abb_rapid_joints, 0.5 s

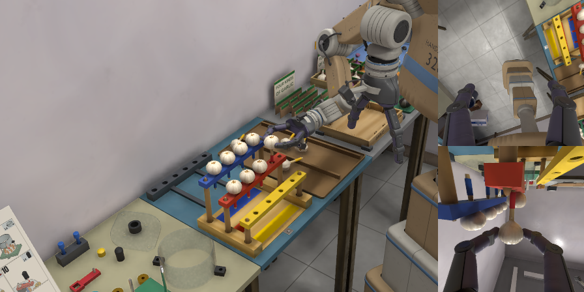R joints 18 55 -91 101 68 -2 -44, 424 -298 216, 97 26 0, -26 97 0, 34, tips 0 -26 146, 0 24 146. L joints 133 0 -116 80 -73 46 -103, 399 92 430, 0 0 -100, 0 -100 0, 126, tips 0 75 146, 0 -74 147. Torso joints 634. Base. Camera 989 771 994, -29 -79 -54, -91 40 -8
T_ROB_R: MoveAbsJ [18.2,54.6,-90.5,101.1,67.6,-2.0,-44.0], vmax, fine, tool0;
T_ROB_R: g_MoveTo 33.9;
T_ROB_R: Set_thumb [0.0,-26.1,146.0];
T_ROB_R: Set_index [0.0,24.4,146.3];
T_ROB_L: MoveAbsJ [132.8,-0.2,-116.2,80.1,-72.6,46.3,-102.6], vmax, fine, tool0;
T_ROB_L: g_MoveTo 126.1;
T_ROB_L: Set_thumb [0.0,74.6,146.0];
T_ROB_L: Set_index [0.0,-74.0,146.6];
Set_torso [633.6];
Set_base [0.0,0.0,0.0];

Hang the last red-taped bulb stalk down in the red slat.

T_ROB_R: MoveAbsJ [15.2,47.5,-88.8,86.5,68.1,2.6,-37.7], vmax, fine, tool0;
T_ROB_R: g_MoveTo 19.2;
T_ROB_R: Set_thumb [0.0,-14.5,142.9];
T_ROB_R: Set_index [0.0,9.1,141.2];
Set_base [-0.1,-0.1,0.0];
